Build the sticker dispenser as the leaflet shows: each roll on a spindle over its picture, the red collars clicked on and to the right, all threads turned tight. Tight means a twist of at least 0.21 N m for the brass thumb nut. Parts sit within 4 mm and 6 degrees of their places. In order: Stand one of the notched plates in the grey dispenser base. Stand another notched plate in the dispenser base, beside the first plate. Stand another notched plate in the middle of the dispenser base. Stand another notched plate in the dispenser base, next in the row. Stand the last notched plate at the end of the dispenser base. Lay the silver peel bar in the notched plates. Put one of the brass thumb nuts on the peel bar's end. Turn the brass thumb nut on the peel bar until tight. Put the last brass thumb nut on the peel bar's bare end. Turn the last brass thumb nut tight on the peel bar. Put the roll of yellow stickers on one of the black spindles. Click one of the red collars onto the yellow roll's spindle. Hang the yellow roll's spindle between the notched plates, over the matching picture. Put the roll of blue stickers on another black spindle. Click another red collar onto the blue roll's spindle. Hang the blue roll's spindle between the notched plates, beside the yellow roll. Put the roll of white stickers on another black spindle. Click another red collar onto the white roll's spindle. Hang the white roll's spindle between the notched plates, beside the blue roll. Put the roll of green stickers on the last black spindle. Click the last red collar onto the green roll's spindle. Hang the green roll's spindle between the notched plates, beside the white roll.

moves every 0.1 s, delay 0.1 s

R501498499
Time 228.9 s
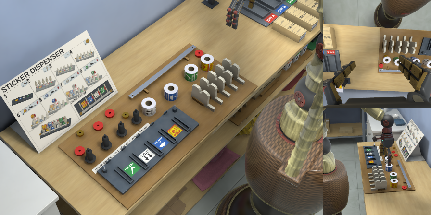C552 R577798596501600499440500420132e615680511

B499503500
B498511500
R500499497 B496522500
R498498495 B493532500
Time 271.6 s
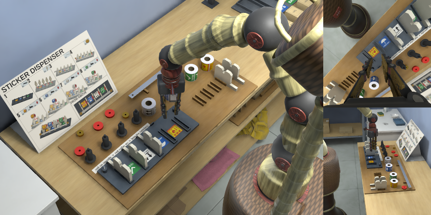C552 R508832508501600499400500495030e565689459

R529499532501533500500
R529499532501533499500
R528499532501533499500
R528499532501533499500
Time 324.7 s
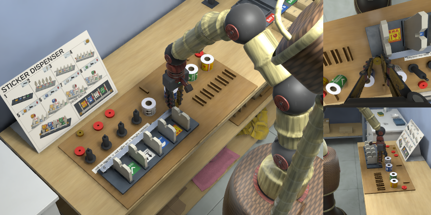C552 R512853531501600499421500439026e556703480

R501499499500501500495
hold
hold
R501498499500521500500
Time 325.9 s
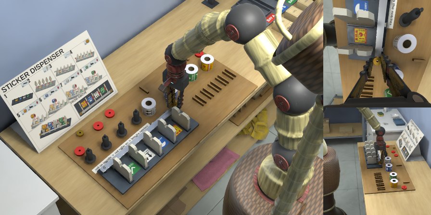C552 R512853531501600500424501565025e556703480

R500498500500545501500
R500498501500510501500
R500498501500471500500
R501498500501451500500
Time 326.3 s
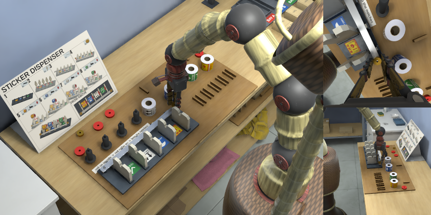C552 R512853531501600499452501588029e556703480

R501498499501447500500
R502498499500448500500
R501498499500448500500
R501499500500448500500
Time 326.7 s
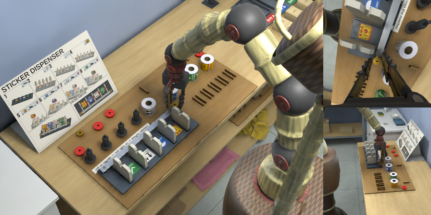C552 R512853531501600500405501530033e556703480

R501499500500448500488
R501499499500448500500
R501499499500455500500
R501498499500490500500
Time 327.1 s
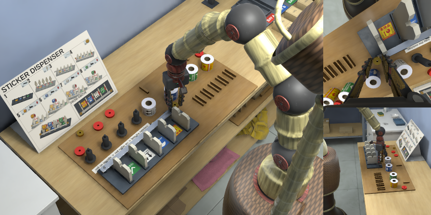C552 R512853531500600500410500456033e556703480

R501498500500529500500
R501498500500548500500
R500498500500552500500
R500498500500552500500
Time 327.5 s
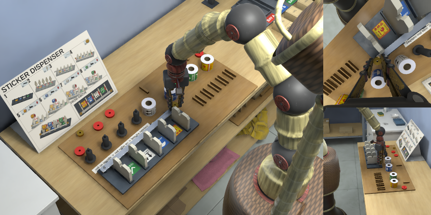C552 R512853531500600499400500494026e556703480

R500498500500552500495
R500498500500553500500
R500498500500553500510
R500498500500552500508
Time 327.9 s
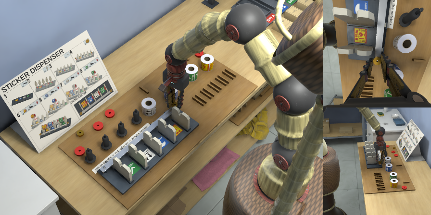C552 R512853531501600499424501565025e556703480

R500498500501545500500
R500498500501510500500
R501498499500471500500
R502498499500451500500
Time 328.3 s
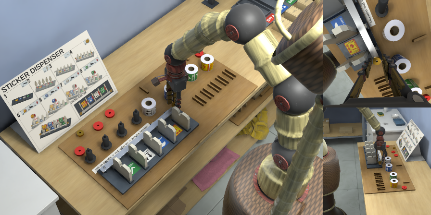C552 R512853531501600500452501587033e556703480

R501499500500448500500
R501499500500448500500
R501499499500448500500
R501498499500448500500
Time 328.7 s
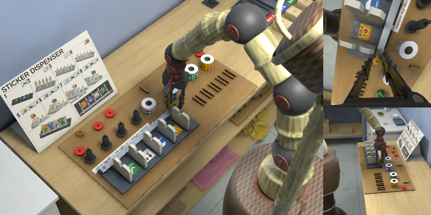C552 R512853531501600500405501530033e556703480

R501498499500447500488
R501498500500447500500
R501499500500455500500
R501499500500491500500
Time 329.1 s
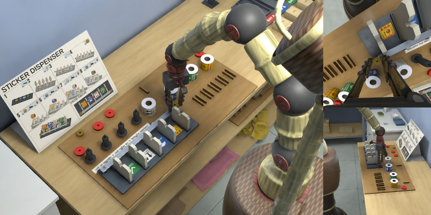C552 R512853531500600500410500455033e557703480

R501499499500529500500
R501498499500548500500
R501498499500552500500
R500498499500553500500
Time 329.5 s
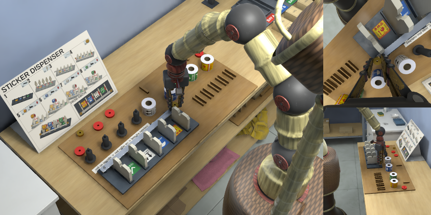C552 R512853531501600500400501494026e556703480

R500498499500553500495
R500498500500552500500
R500498500500552501510
R500498500501552501507
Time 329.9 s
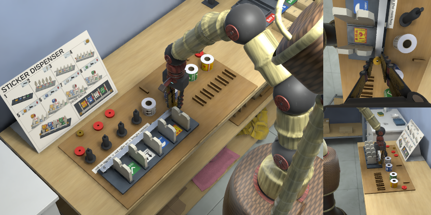C552 R512853531501600499424501565026e556704480

R500498500501545500500
R500497500500510500500
R501498499500471500500
R502499500500451500500
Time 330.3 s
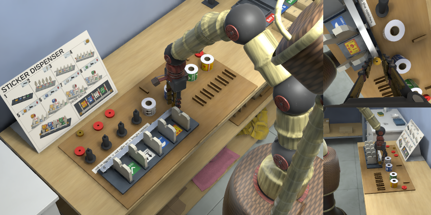C552 R512853531501600500451501587033e556703480

R502499499500448500500
R501498499500448500500
R500498499500448500500
R501499500500448500500
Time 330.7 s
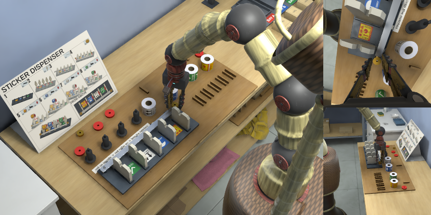C552 R512853531501600500404501530033e556703480

R501499500500448500488
R501499500500448500500
R501498499500451500500
R501498499500469500500
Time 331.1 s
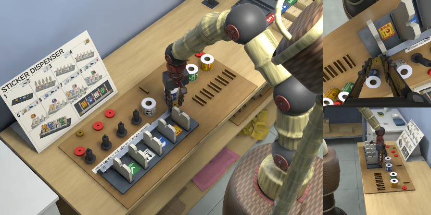C552 R512853531500600500410500456033e556703480

R501498499500488500500
hold
hold
hold
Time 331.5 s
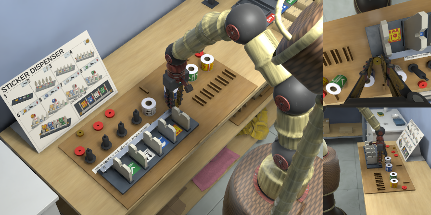C552 R512853531500600499421500439026e557703480

hold
R501499499500522500500
R501499499500543500500
R500499500500551500500
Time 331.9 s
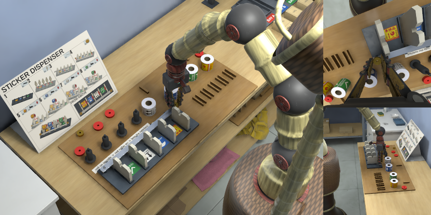C552 R512853531501600500409500458025e556703480

R500499500500552500500
R500499500500552500500
R500499500500552500500
R500499500500552500500
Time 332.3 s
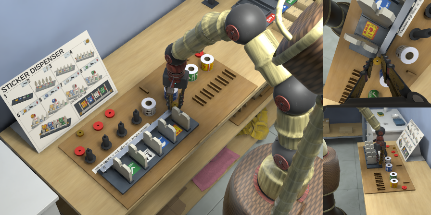C552 R512853531501600499405501531025e556703480

R500499500501553500510
R500498500501553500507
R500498500500545500500
R500498501500509501500
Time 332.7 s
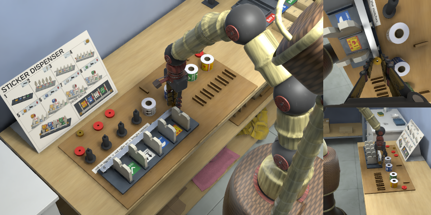C552 R512853531501600499453501588026e556703480

R501499500500471501500
R502499499500452500500
R501498499500448500500
R501498500500447500500
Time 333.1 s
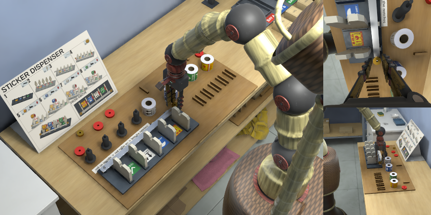C552 R512853531501600499423501563033e556704480

R501498500500447500500
R501499499500448500500
R501498499500448500488
R501498499500448500500
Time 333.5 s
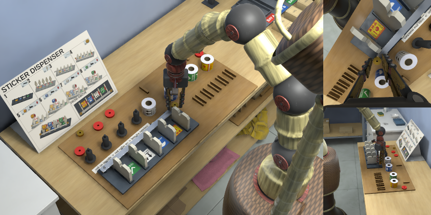C552 R512853531501600499400501492033e556703480

R501498500500455500500
R501499500500491500500
R500499500500529500500
R500499500500548501500
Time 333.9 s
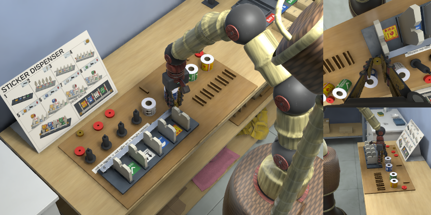C552 R512853531501600499409501458026e556703480

R500499500501552501500
R500499500501553500500
R500499500500553500500
R500499500500553501500
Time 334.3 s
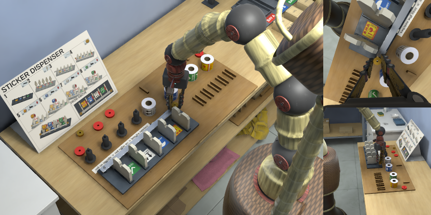C552 R512853531501600499405501532025e556704480

R500499500501552501510
R500499501501552500507
R501499501500545500500
R501499501500510501500
